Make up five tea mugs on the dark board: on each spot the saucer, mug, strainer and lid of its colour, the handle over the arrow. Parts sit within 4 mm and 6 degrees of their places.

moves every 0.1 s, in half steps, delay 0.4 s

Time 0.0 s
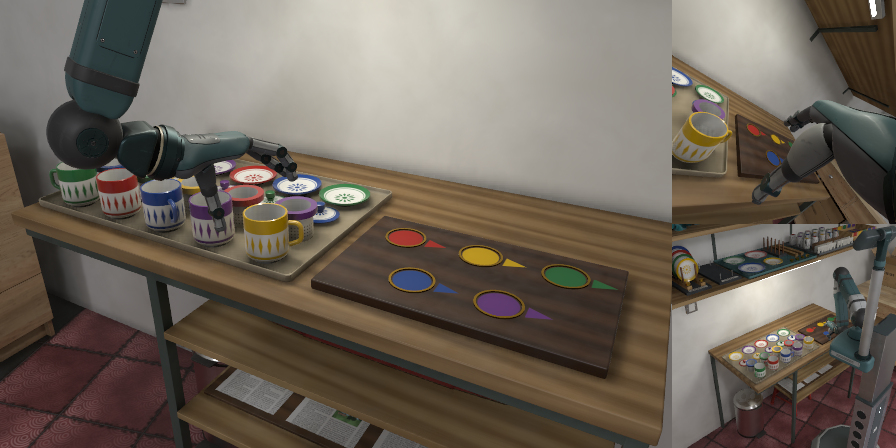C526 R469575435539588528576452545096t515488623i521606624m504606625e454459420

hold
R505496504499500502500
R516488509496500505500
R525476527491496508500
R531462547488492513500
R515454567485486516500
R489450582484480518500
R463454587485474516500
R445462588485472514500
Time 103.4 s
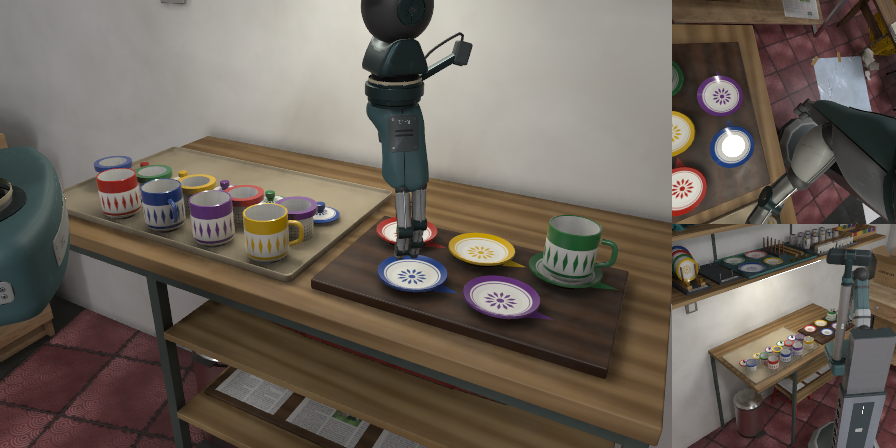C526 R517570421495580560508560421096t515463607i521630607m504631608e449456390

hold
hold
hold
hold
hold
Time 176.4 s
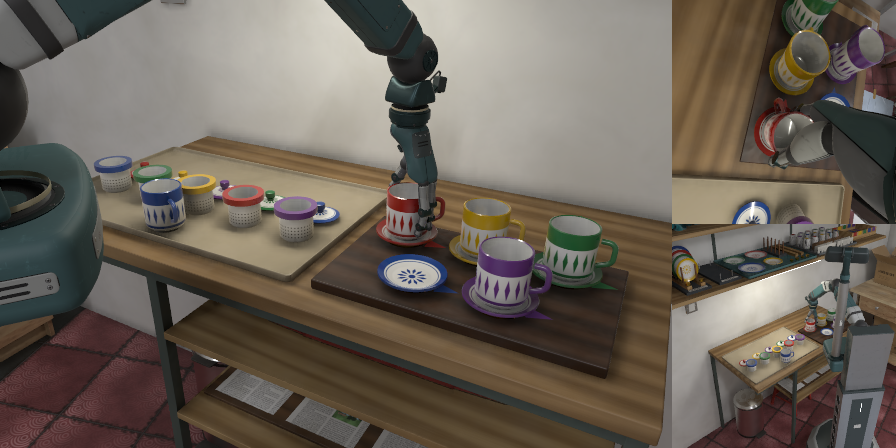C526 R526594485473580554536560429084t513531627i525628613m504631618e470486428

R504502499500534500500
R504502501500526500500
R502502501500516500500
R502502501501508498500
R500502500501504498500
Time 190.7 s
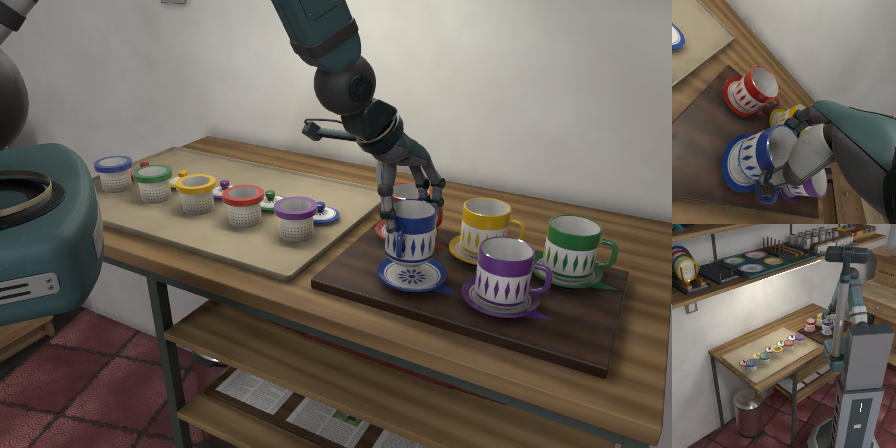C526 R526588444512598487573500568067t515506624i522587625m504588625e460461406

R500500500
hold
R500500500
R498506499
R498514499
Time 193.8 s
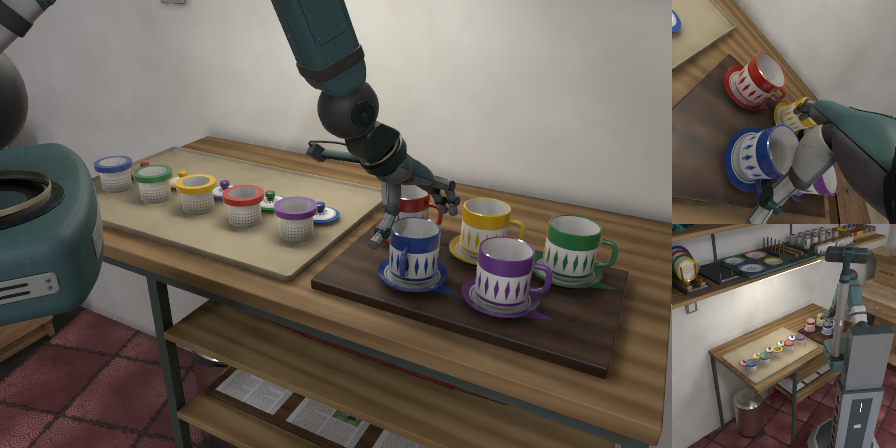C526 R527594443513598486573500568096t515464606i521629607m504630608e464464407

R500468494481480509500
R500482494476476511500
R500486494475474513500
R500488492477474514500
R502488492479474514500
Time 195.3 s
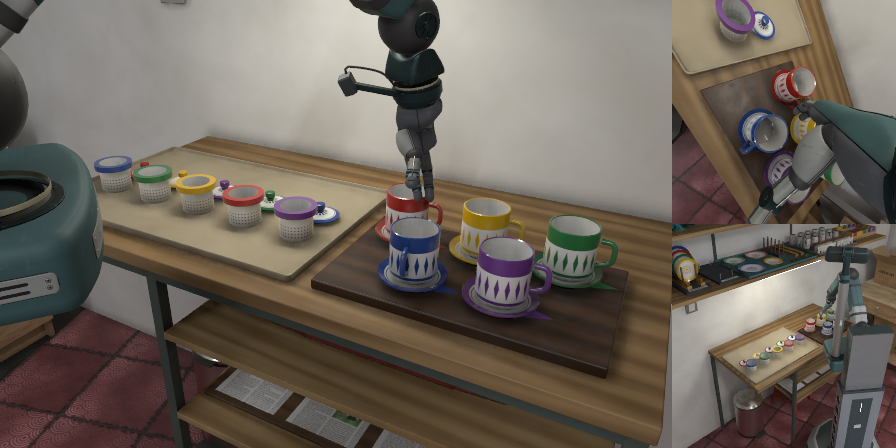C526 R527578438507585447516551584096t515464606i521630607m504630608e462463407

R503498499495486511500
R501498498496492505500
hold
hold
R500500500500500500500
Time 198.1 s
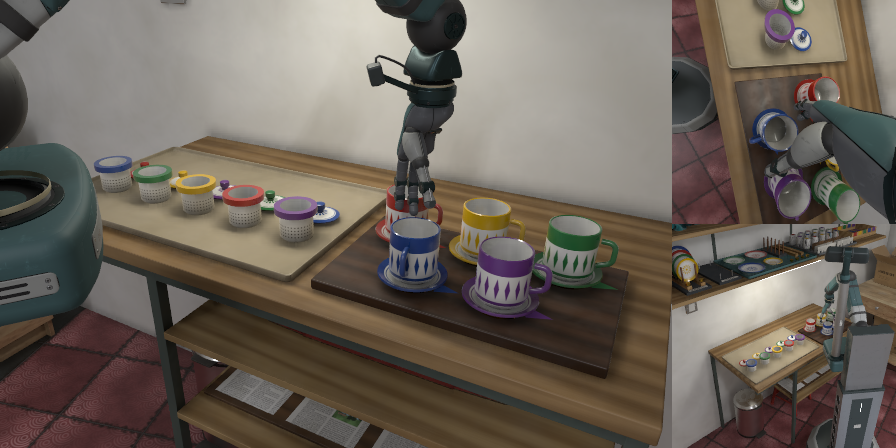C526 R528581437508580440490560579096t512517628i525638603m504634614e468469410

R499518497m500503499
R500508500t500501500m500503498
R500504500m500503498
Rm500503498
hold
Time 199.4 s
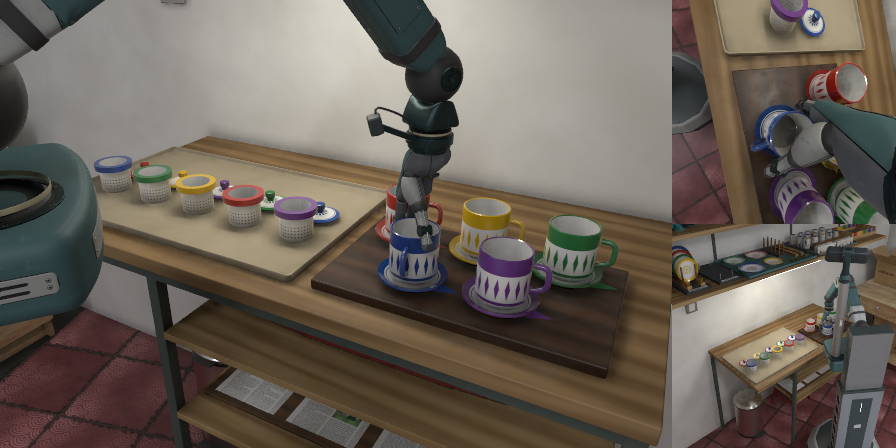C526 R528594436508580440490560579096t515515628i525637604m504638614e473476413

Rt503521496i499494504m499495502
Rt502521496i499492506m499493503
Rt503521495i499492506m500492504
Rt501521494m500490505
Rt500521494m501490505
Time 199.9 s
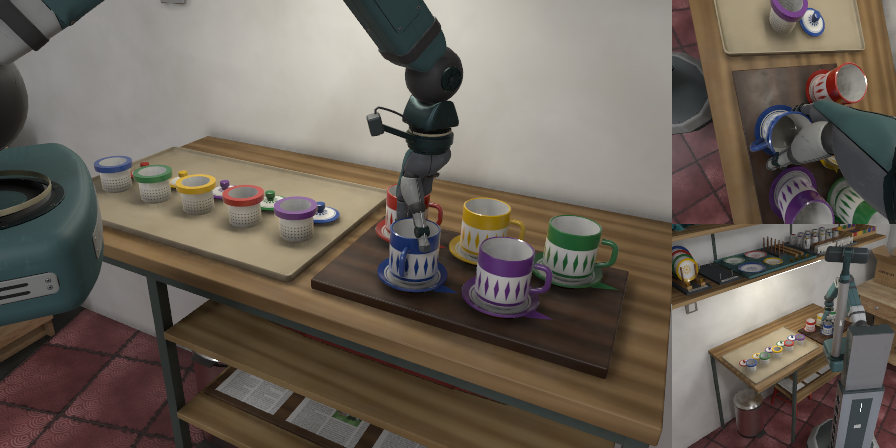C526 R528594436508580440490560579087t514529628i524630611m504631619e473476413

Rt498522494i500496503m502490505
Rt499518496
hold
R501502498499496502500
R503502499499490502500m500497501
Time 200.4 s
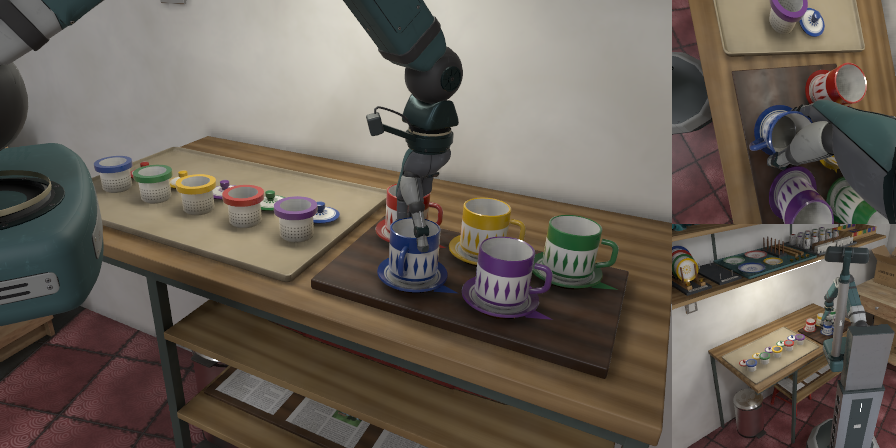C526 R528594436508580440490560579083t514530627i524628612m503629620e473476413

R503500499500480500500
R503500499500470500500m501496501
R504500501500464500500m502494503
R506500502499462502500m503491504
R506500502499460502500m503490505
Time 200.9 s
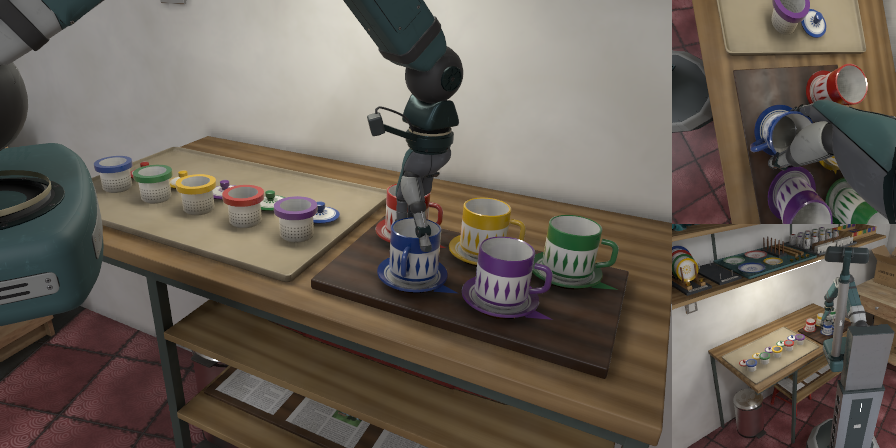C526 R528594436513580441484560578084t512530627i524628612m503631619e473476413

R506500502500460500500
R504500501500460500500
R503500503500460500500
R503500503500460500500
R505500504500460500500
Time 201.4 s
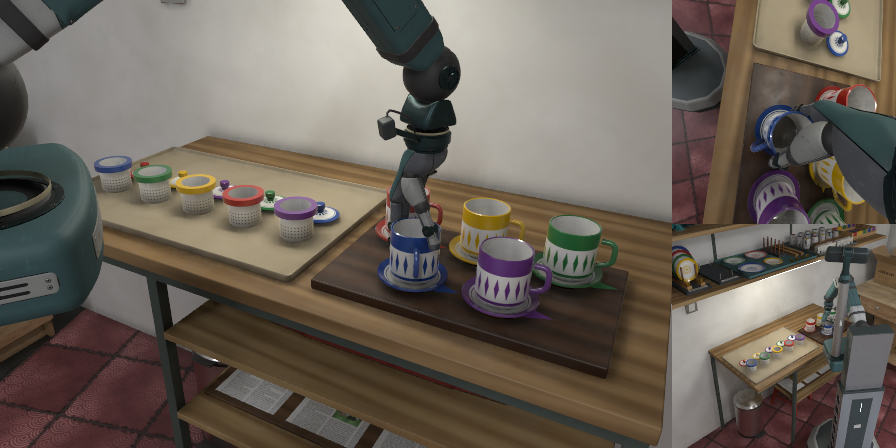C526 R530594437530580448461560569084t512530627i524628612m504630619e472475413

R503500503500460500500
R503500503500460500500
R503500503500460500500
R503500503500460500500
R503500505500460500500
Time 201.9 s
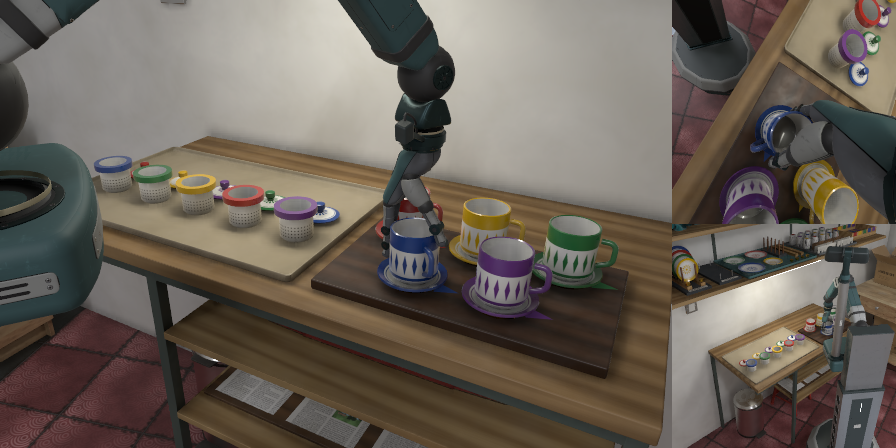C526 R532594438547580462438560551084t512530627i524628612m505630619e472475413

R503502505499460502500
R503502505499460502500
R503502505500462500500
R501502504501466498500m500496502
R499502502500474500500m500493503
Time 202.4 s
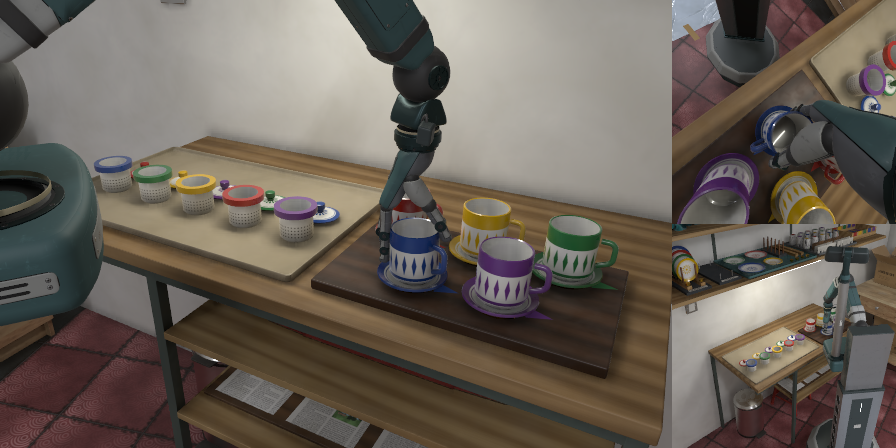C526 R533594440558580482424561525084t512530627i524628612m504630619e471474413

R500502500500484500500m500492504
R500502500500492500500m501490505
R500502500500496500500m502490505
Rm503490505
hold
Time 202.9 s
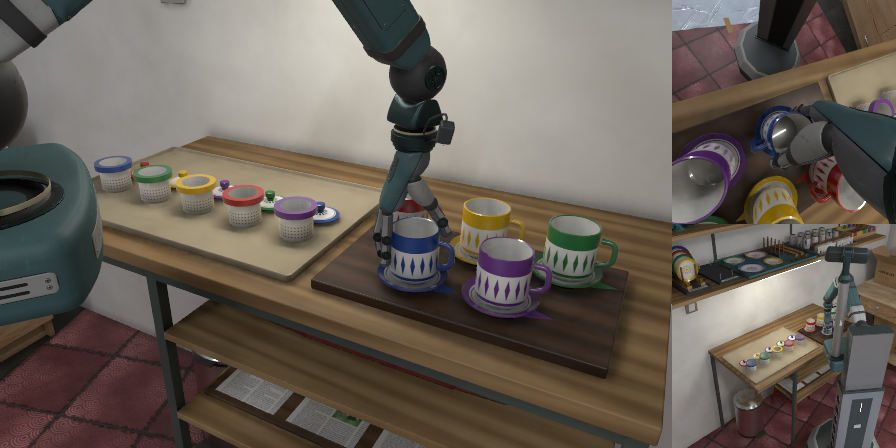C526 R534594442560580499420560501084t512530627i524628612m503630619e471473413

hold
Rt501509499i500498502m500498501
R499502497t499500500i499500500m499500500
Rt500498500i500502498m500502498
R496500499t500497499i500504496m500504496
R494496500t502489498i500505495m501505494
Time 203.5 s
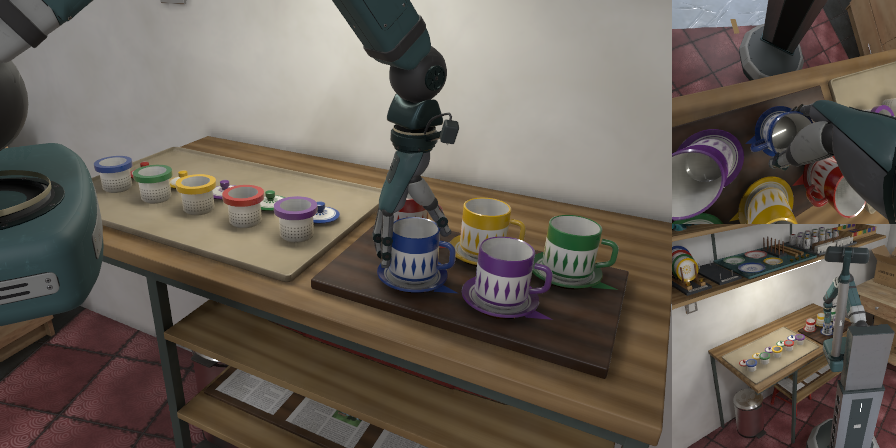C526 R533594442560580501420560499084t512530627i524628612m503630619e471474413

R494488500t504467495i498510487m501506490
R496472499t504450490i498506492m501503491
R500454500500498500500t502455488m501499494
R500444500t501464483i499496502m500496498
R500444500t501481486m500496500
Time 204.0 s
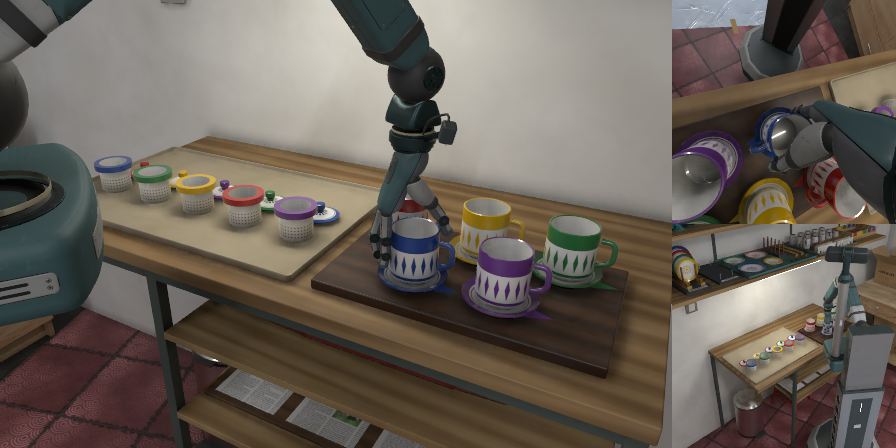C526 R533594442560580501420560499095t512522626i524629611m503634615e470472413

R500462500t498492492i499496503
R502480501t499497496m500499500
R502492501m500499500
R500496500i500499500
Rt501500499
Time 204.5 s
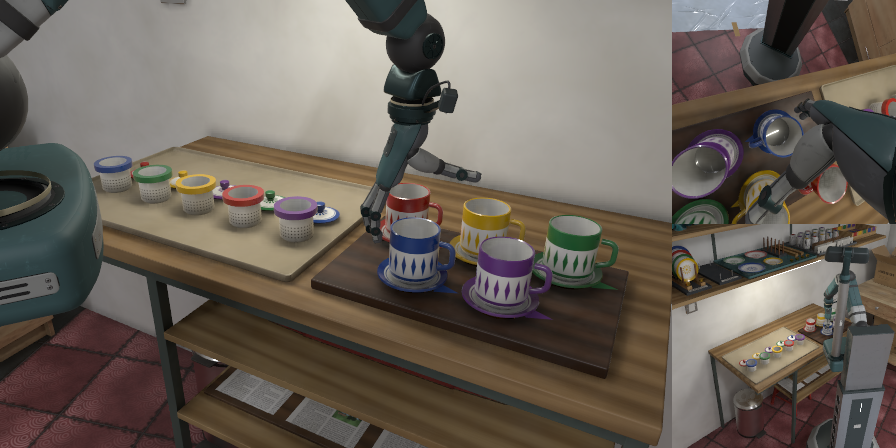C526 R532582442560580501420560498096t516465609i521632606m504632608e465466410

hold
hold
R494490505501502498500t500508507i500488510m500488510
R484480512501506498500t500512510
R460478527504512495500i500488510m500488510
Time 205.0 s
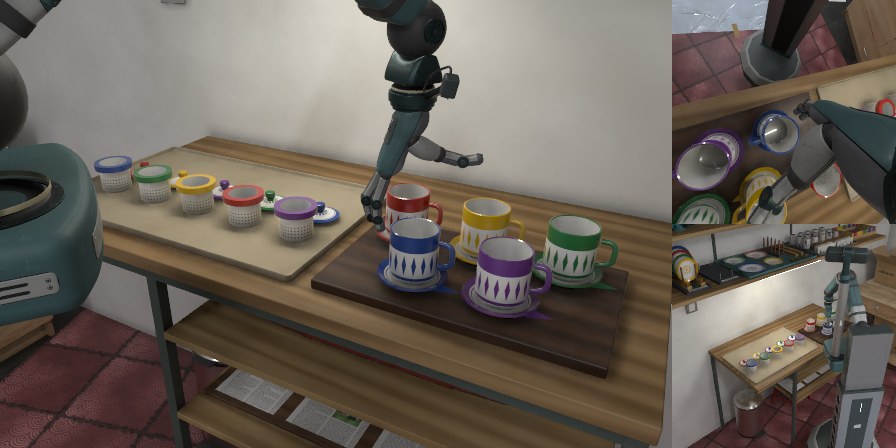C526 R532580442560580501420560498096t515464606i521630607m504630608e464466410

R436482543506520494500t500508506i500487508m500488508
R420488557509524492500t500506504i500488508m500488508
R411492563511526493500i500487507m500487506
R406498565513526493500t500504502i500488504m500487503
R406500565514526496500t500504503i500492503m500494501
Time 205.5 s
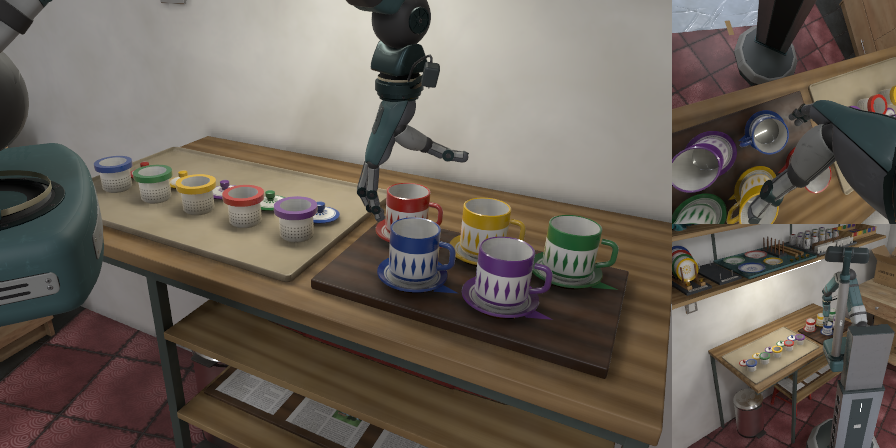C526 R525576447563578498423563507096t515475616i521616618m504617619e458461411

R404504566513526498500t500508504i500497501m500495500
R406506567515526498500t500510504i500498500m500497500
R406506567517526499500t500506502i500498500m500499500
R403506568518526502500t500511502i500494501m500497500
R403508568518526503500t500506501i500503498m500499500
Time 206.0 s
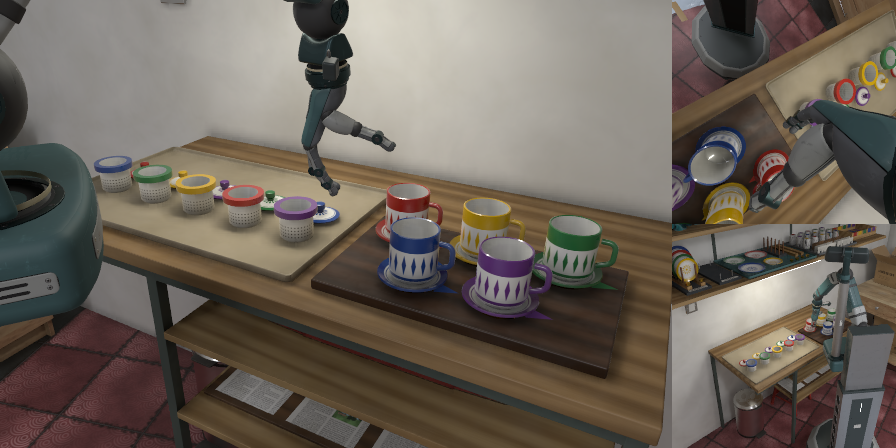C526 R501575464565575491431564532096t515482621i521601626m504602625e445456415

R404512566517526505500t500505501i500505498
R403512568519526508500
R403512568520528510500
R403514568519528512500
R404514566519526512500t500502500i501506498m500499500
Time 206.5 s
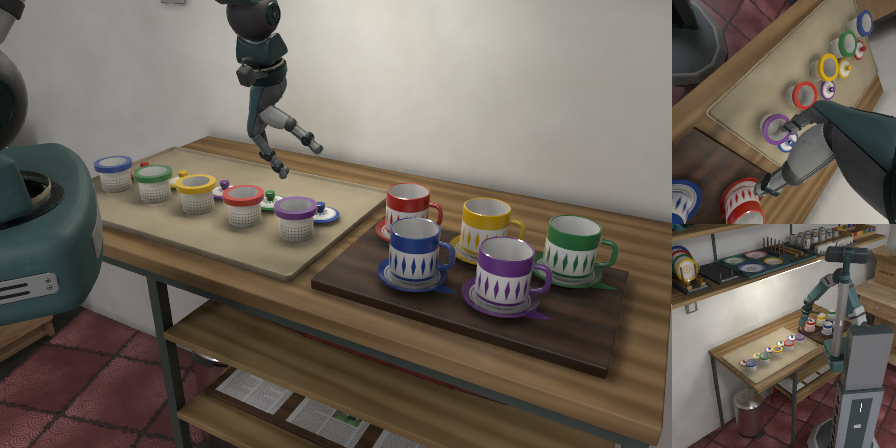C526 R476577480561578487440556557087t515495624i521594627m504599625e435455420

R406514567519526514500t500511501i500502499m500496500
R404516566520528517500t499500500i501505498m500499500
R406518567519528519500t500498500i500504498m500501500
R406520565519528520500
R409518564516528522500i500504498
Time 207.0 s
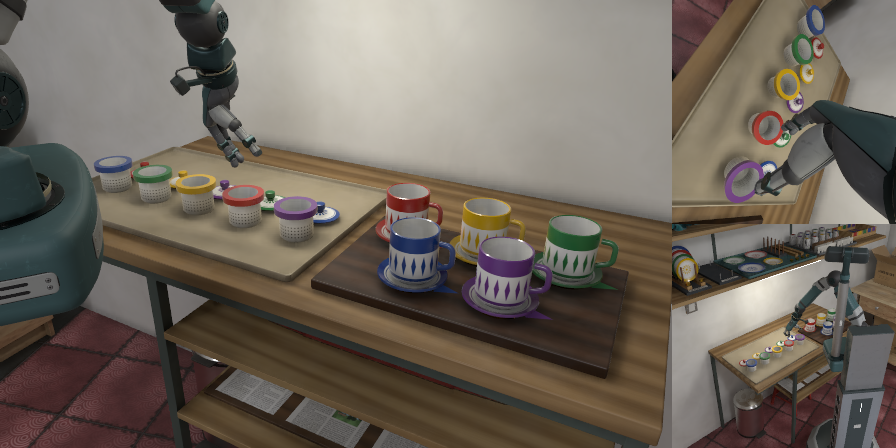C526 R452581497549586487452539579084t515498625i521596627m504598625e427458427

R410520562516528524500t500499500i500504498
R412520561516528524500
R415522559516528524500t500504500i500506498m500499500
R417522558515526526500t500511501i500502499m500496500
R421524553513524525500t500517501i500497500m500494500
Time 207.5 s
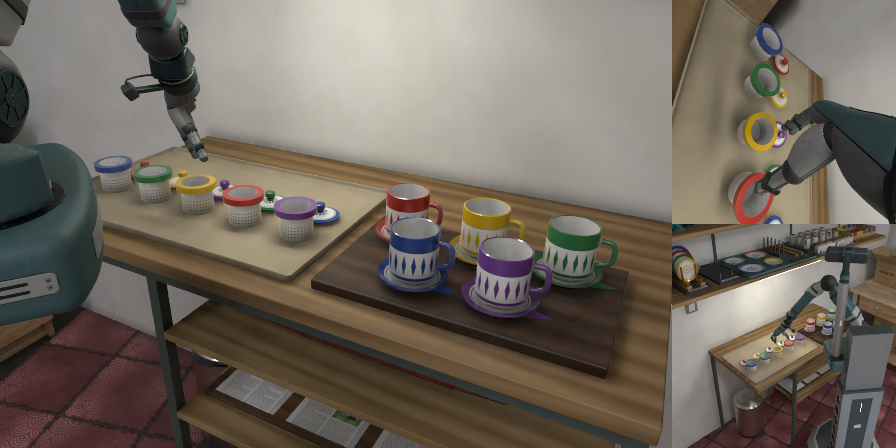C526 R428586513529595490470519593086t515496625i521595627m504598625e419463435

R431522546510522522500t500496499i501504498m500501500
R448518534509516519500t500491499i501508497
R466512521507510513500
R484506510
R492502504501502503500
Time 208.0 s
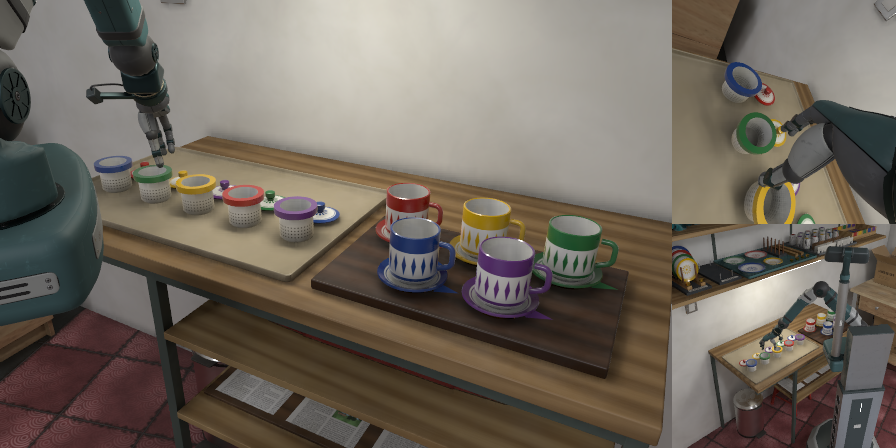C526 R407592528506600497490503599070t515507626i520591628m504594625e412471444

Rt500499500
R498500499
R500502500
hold
hold
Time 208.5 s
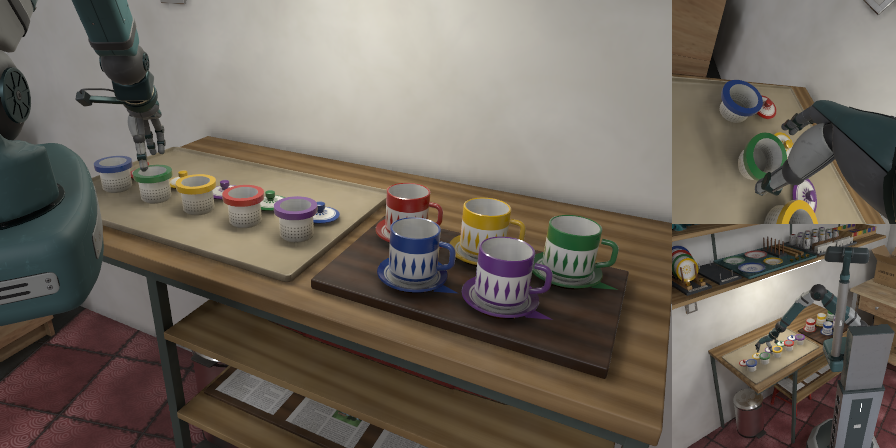C526 R402594531500600500495500600087t515496624i521597627m504598625e410474446

R500510500
R501520498
R501534498
R500540500
R500530500
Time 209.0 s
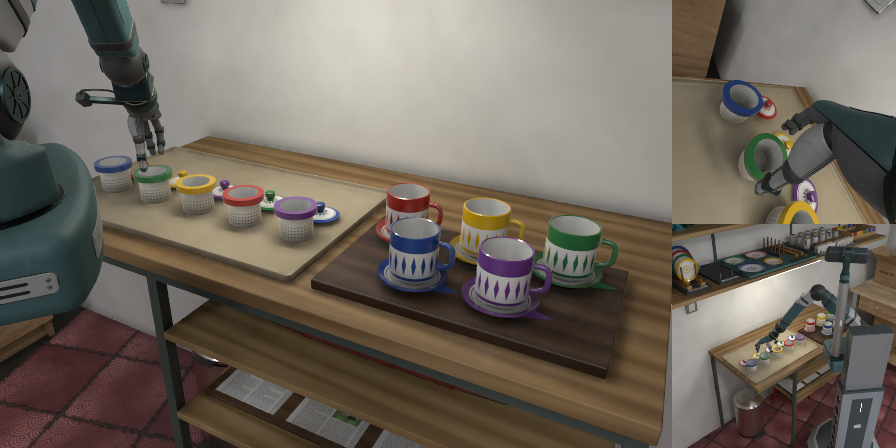C526 R402595531500600500495500600087t515495624i521597627m504598625e410475446

R500516500
hold
hold
hold
Rt500505500i500503499m500495500
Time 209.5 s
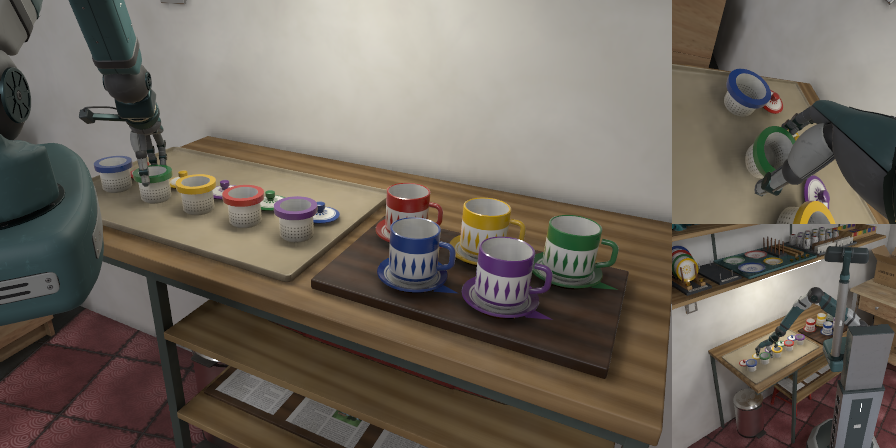C526 R402602531500600500495500600087t515495624i521597627m504598625e410479450

hold
Rm500495500
Rt500504500i500503498m500495500
Rt500504500i500504498m500495500
Rt500504500i500508498m500495500
Rt499500500m500499500
Rt500506500i500503499m500498500
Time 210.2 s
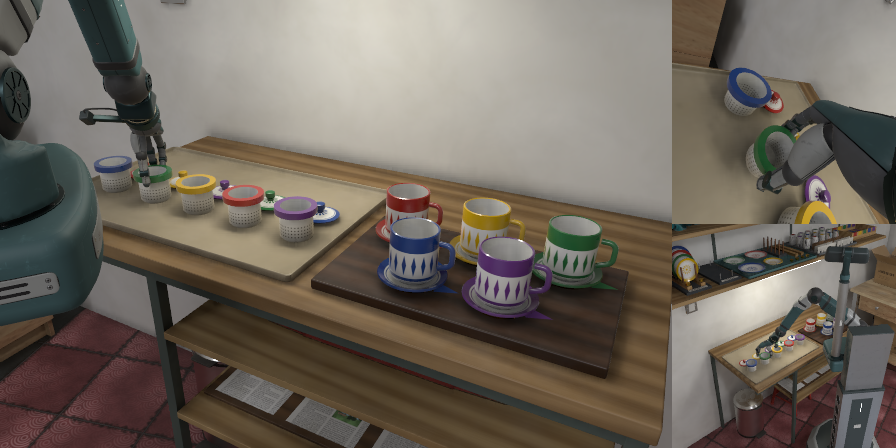C526 R402602531500600500495500600079t515500625i521596627m504593625e410479450

Rt500512501i500495502m500496500
Rt501517500i500491502m500495499
Rm500494499
Ri500494501m500490499
Ri500497501
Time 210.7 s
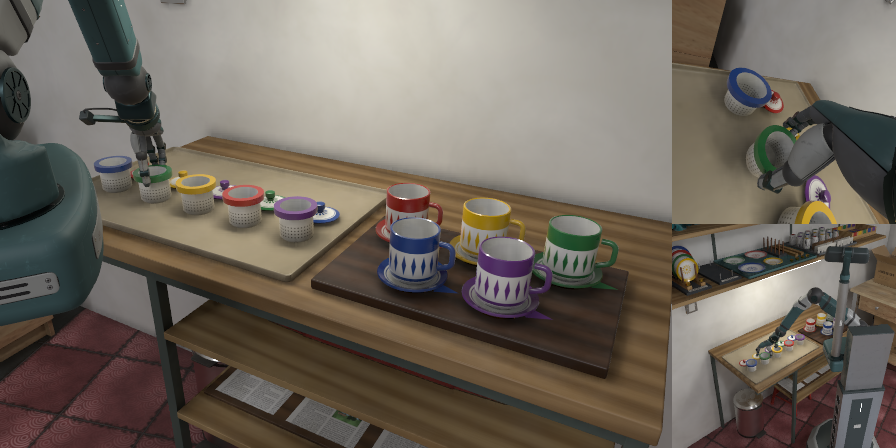C526 R402602531500600500495500600077t515503625i521600626m504591625e410479450

Rt500515500
Rm501492500
hold
R500494500
R500480500
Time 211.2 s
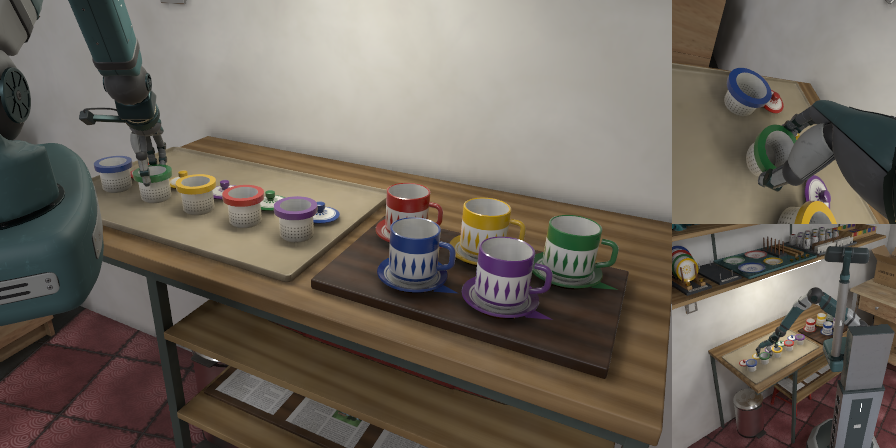C526 R402602531500600500495500600073t516504625i521594628m504590625e410479450

R503456497
R510430495500502500500
R529416486500506500500
R554418473500510500500
R578430464500514500500
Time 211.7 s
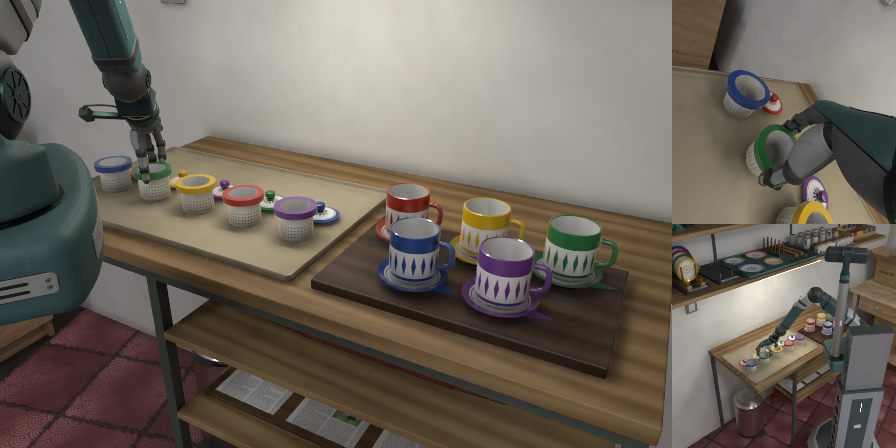C526 R402598531500600500495500600073t516505625i521594628m504591626e410476448

R593444458500518500500
R600458454500520500500
R605466451498522499500
R608472450498522499500
R608476450498524499500
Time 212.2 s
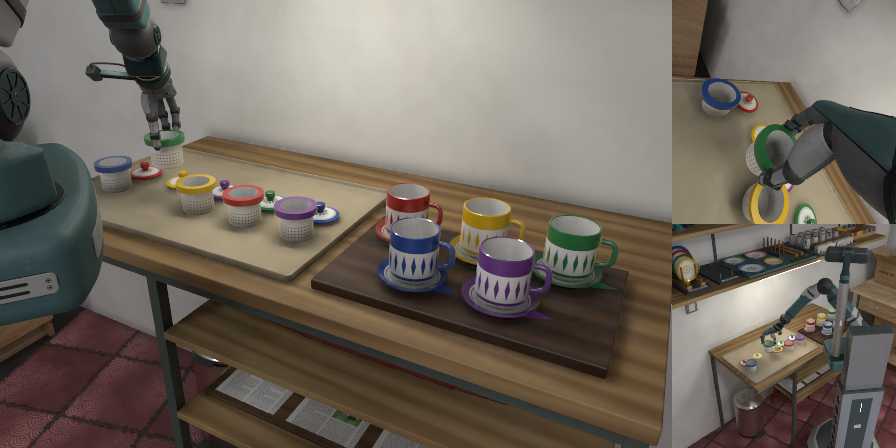C526 R417579524500600501505499600073t516505625i521594628m504591626e417462435

R610478448500524500500
R610482448500524500500
R612484449500524500500
R613486447498526499500t499514499
R612488449498524499500
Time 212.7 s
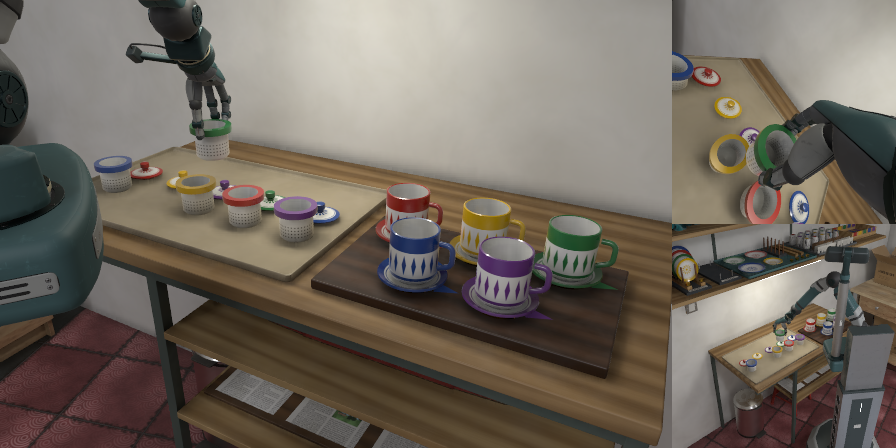C526 R444572512500600500526500597073t516505625i521594628m504591626e425455424

R612490449501524498500
R612490449501526498500
R613492447500526500500
R613492445498524499500
R611494447498524499500
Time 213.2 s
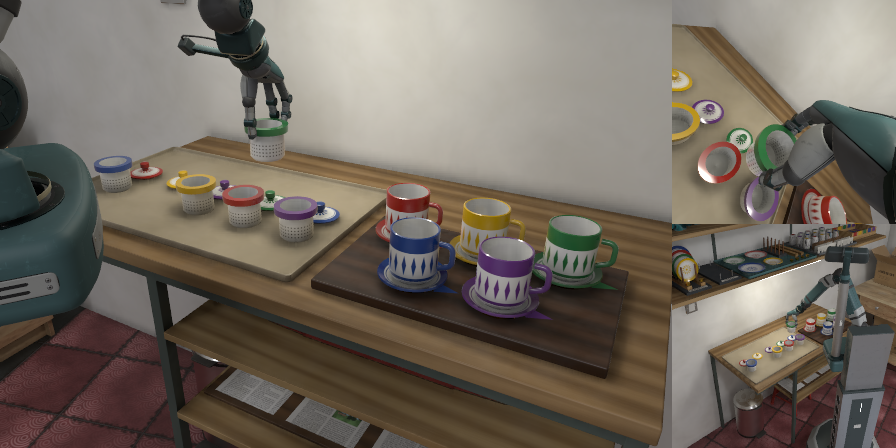C526 R472569499500600500547500588073t515505624i521594628m504591626e433453417

R611496447501524498500
R613498447501524498500
R613498445500524500500
R611498445500522500500
R609500446501520498500
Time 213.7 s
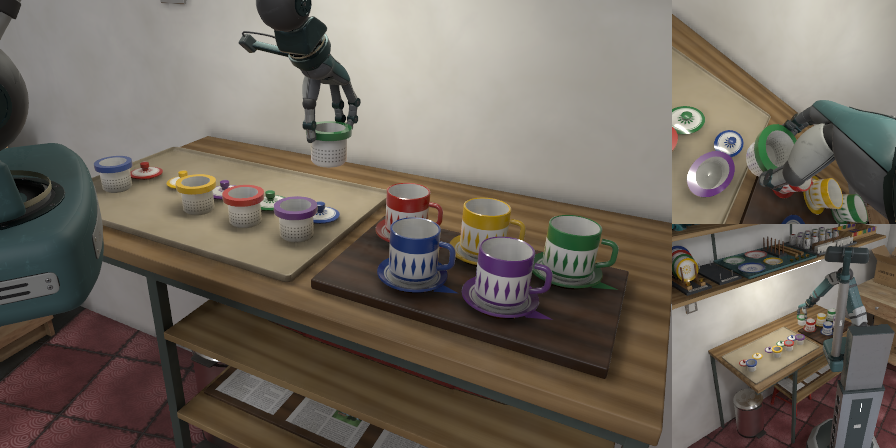C526 R500567486500600500565500576073t515505624i521594628m504591626e442454413

R611500447501520498500
R609502446500520500500
R609504446500520500500
R610506444501518498500
R609506446501516498500
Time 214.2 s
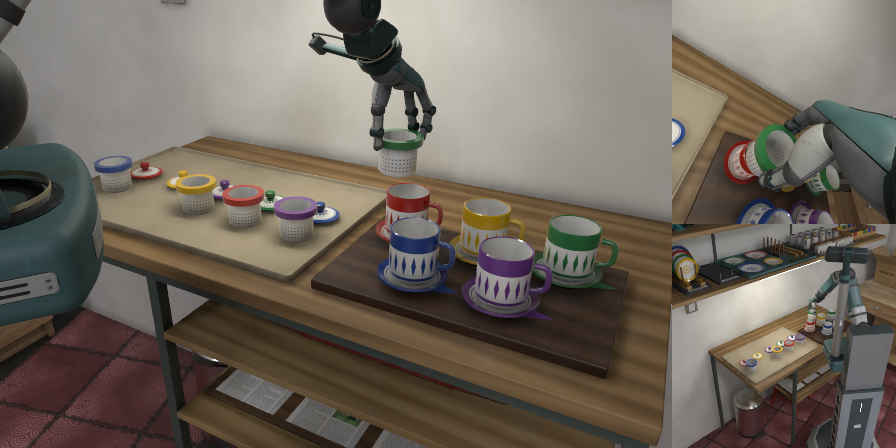C526 R528567473500600500579500561073t515505624i521594628m504591626e454459410

R607506445501516498500
R607508445500516500500
R606510447500516500500
R606512449501514498500
R596514452501512498500
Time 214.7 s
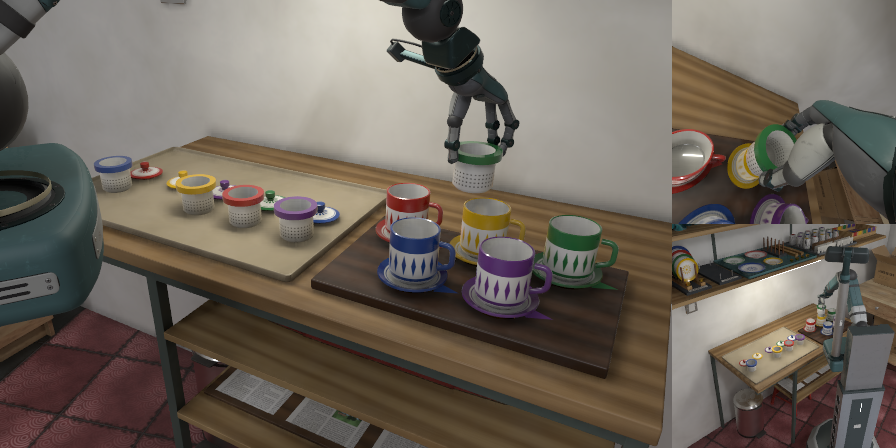C526 R556568460500600500588500547073t515505624i521594628m504591626e468468408

R580514458501510498500
R558512470501506498500
R533508483501504498500
R513504492
R506500495
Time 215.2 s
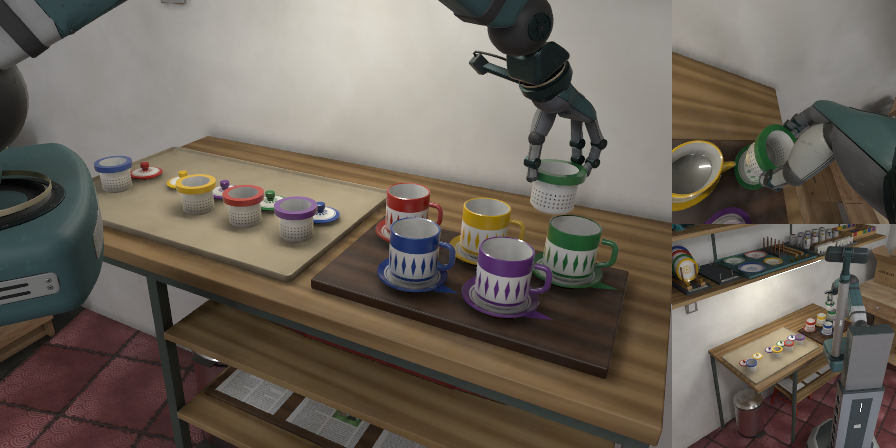C526 R582572448499600500594501535073t515505624i521594628m504591626e482482405

R503500497
R503500499
hold
hold
R496510499
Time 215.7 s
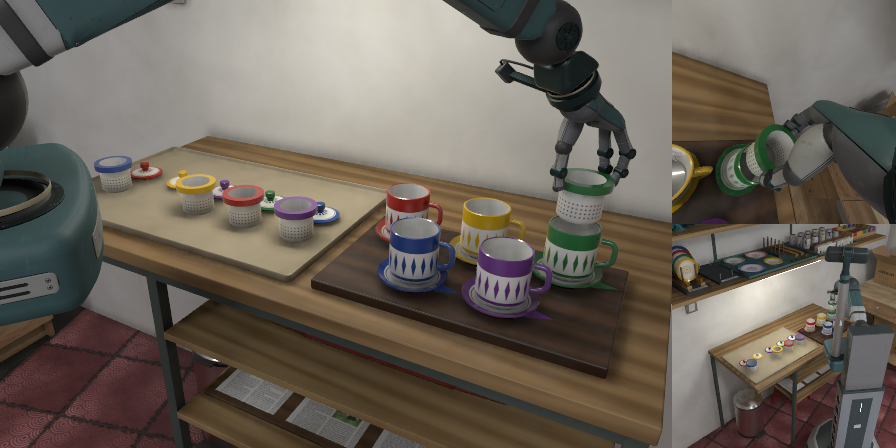C526 R587573445500600500594500534073t515505624i521594628m504591626e484486405

R494524498
R496542499
R500552500t501515500i499498500
R501550503
R501538503
R501526503
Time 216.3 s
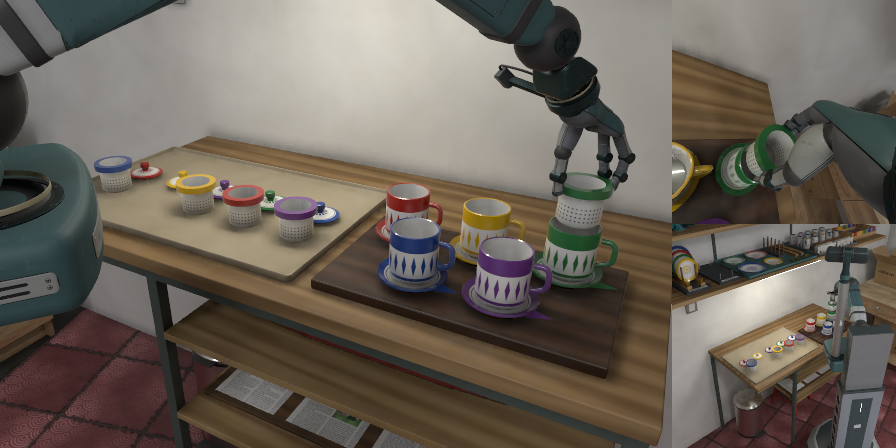C526 R586577445500600500594500534073t515505624i521594628m504591626e485488405

R501516503
R500510500
R499508497
hold
hold
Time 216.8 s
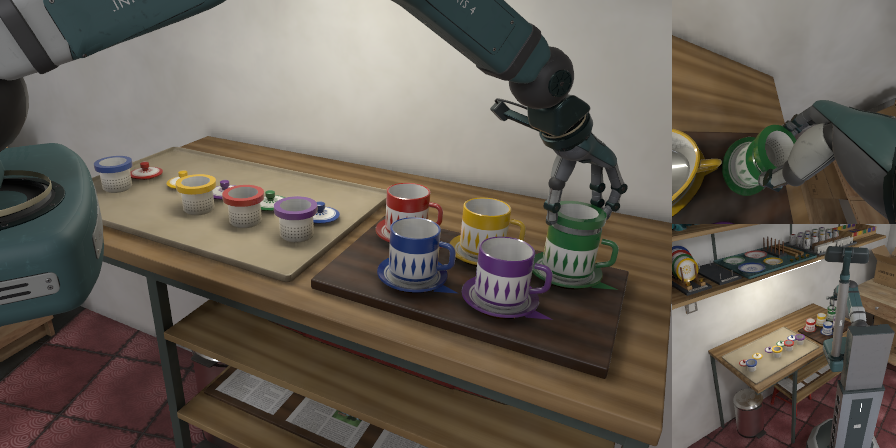C526 R587587445500600500594500534073t515504625i521594627m504590626e488494406

hold
Rt500508500i499500500m500496499
Rt500501500i500501500m500499500
Rt500498500i500502499m500502500
Rt500496500i500505499m500504500
Rt500496500
hold
Rt500495500i500504499m500505500
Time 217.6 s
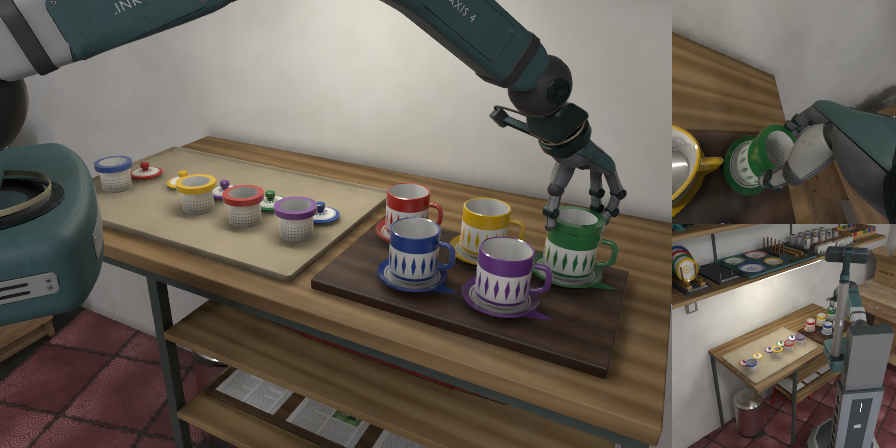C526 R587589445500600500594500534075t516503624i520595627m504591626e488494406

hold
Ri501501500
Ri501498500
Ri501498500
Ri500499499
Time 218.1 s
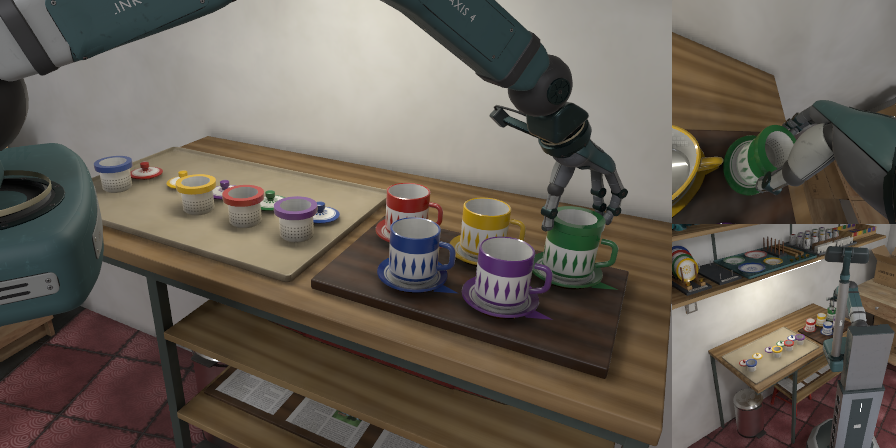C526 R587589445500600500594500534088t515496624i520600626m504597626e488494406

hold
R500492500
R500478500
R483466507500498500500
R457458518500494500500
R429460532500492500500
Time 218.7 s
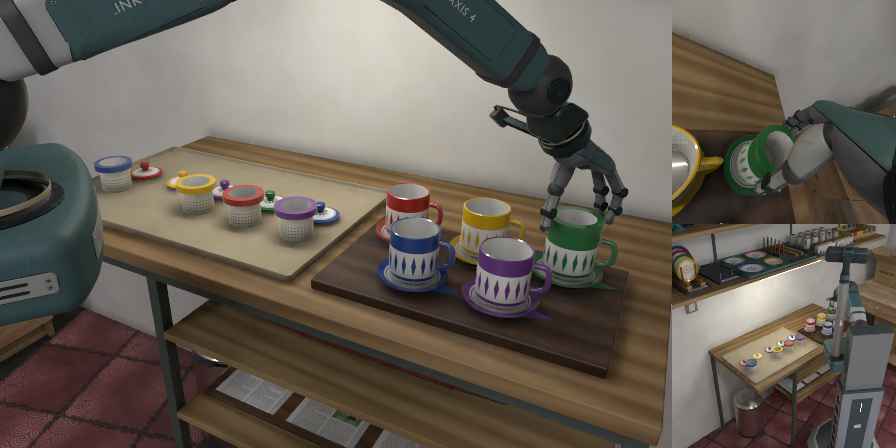C526 R587589445500600500594500534088t515495624i521598625m504598626e488494406

R409470543500488500500
R399482548499486502500
R395490549499486502500
R394496551499484502500
R392500550499484502500
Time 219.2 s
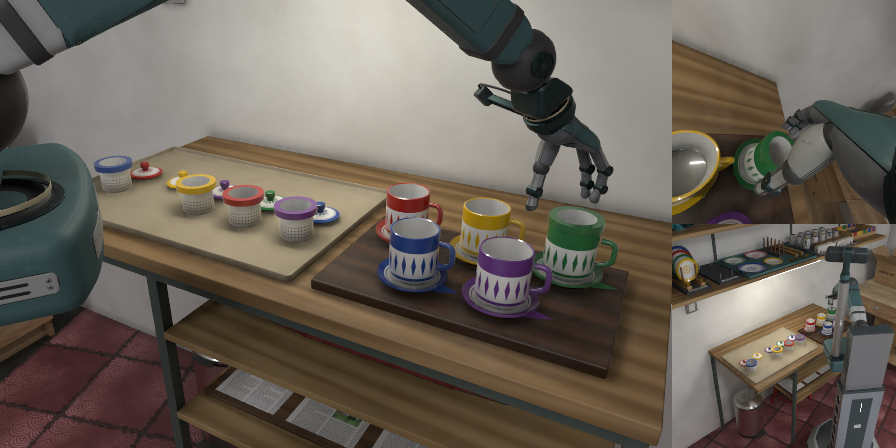C526 R576580450501600500593499538088t515495624i521598625m504599626e479480407

R392502550499484502500
R394502551500482500500
R394502553500482500500
R394504553499482502500
R392508552499480502500
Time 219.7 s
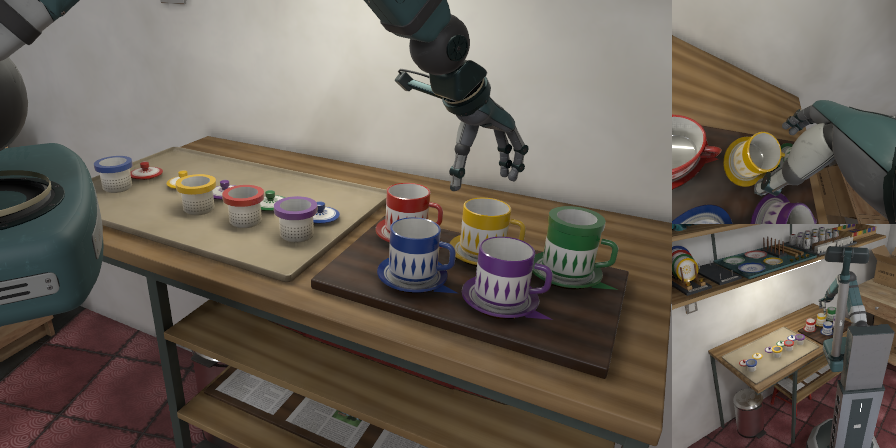C526 R549578462500600500586500550088t515495624i521598625m504599626e466468411

R392508552500480500500
R392508552500478500500
R394510553499478502500
R392512552499478502500
R392512552499478502500
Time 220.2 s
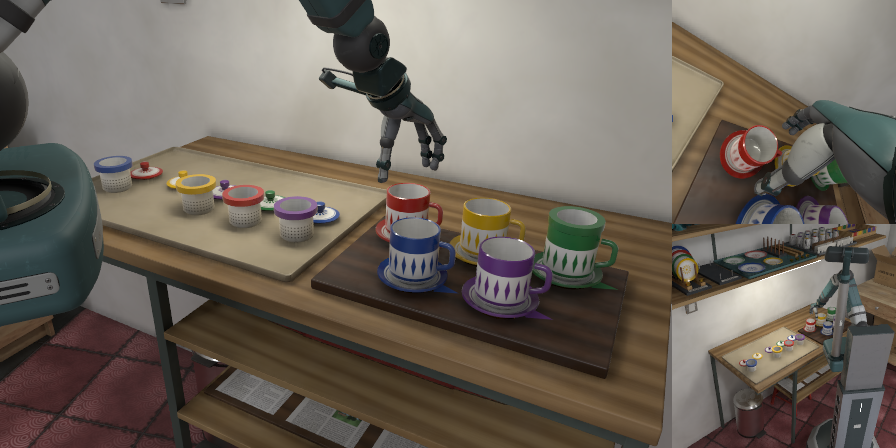C526 R521579475500600500576500565088t515495624i521598625m504599626e454461415

R390512552500476500500
R392512552500476500500
R392514550500476500500
R392516550500476500500
R390516552500476500500
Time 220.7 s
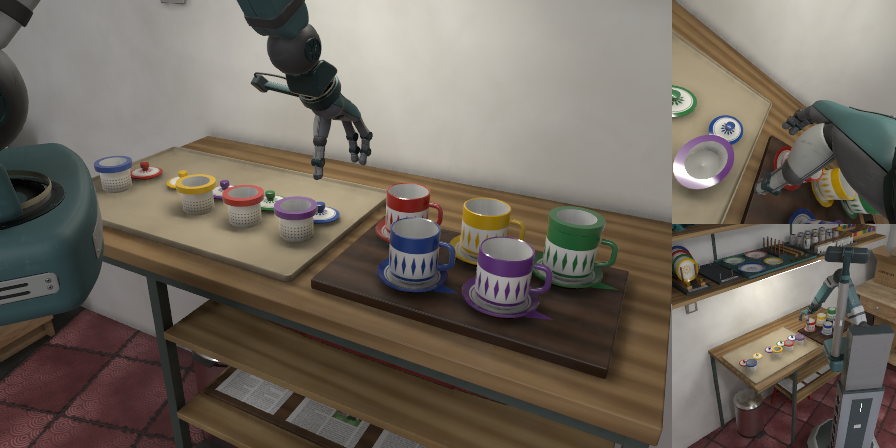C526 R493582487500600500561500579088t515495624i521598625m504599626e444459421

R390516552502476501500
R390518550500476500500
R390518550499476502500
R392518550500476500500
R393522548500476500500
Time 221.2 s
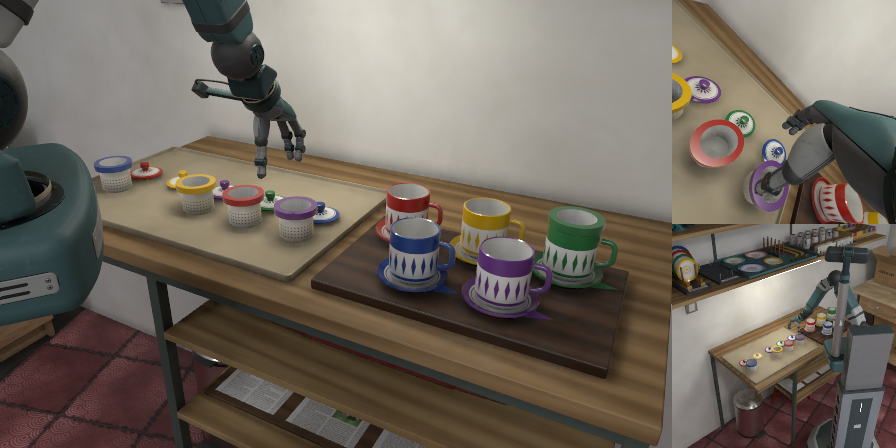C526 R466586500500600500542500591088t515495624i521598625m504599626e435461428

R403520543502480501500
R418518535502484501500
R440514525500488500500
R464508514500492500500
R483504507
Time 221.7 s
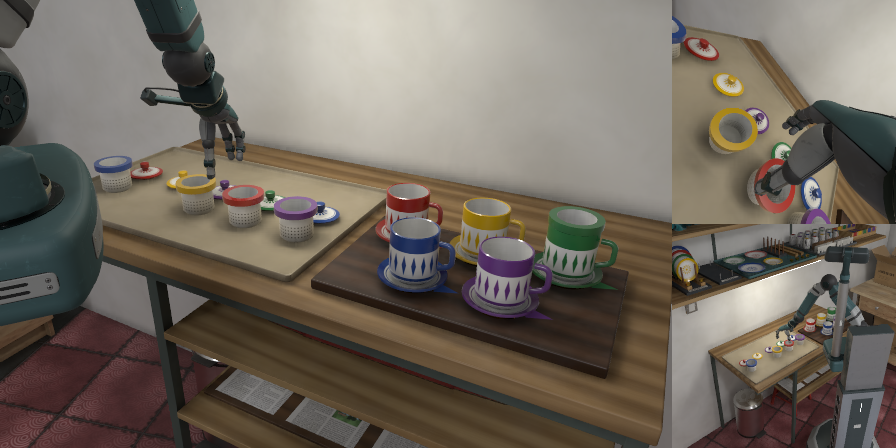C526 R439591512500600499521500598088t515495624i521598625m504599626e425465437

hold
R496502501
hold
R500500500
hold
